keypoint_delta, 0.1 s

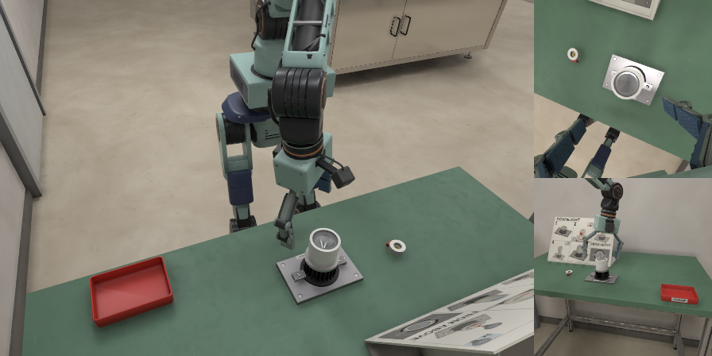R 91 518 500, 14 98 11, -52 17 -84, 138. Base. Camera 1506, 2 65 76, 100 -3 0

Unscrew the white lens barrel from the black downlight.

R529490489482516487480488484 B500500500
